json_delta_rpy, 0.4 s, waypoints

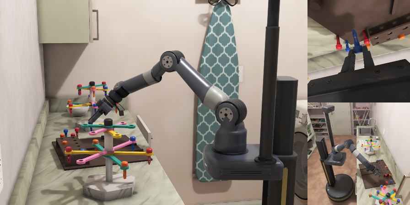R 721 -284 125, 70 15 -70, -21 98 0, 21. Base. Camera 400 1821 633, 0 -98 -19, -100 0 0

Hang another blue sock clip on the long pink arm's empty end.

{"arm": {"position": {"x": 1.6, "y": 143.6, "z": 50.2}, "rotation": {"roll": -1.4, "pitch": 7.3, "yaw": -7.1}, "grip": 0.00}}
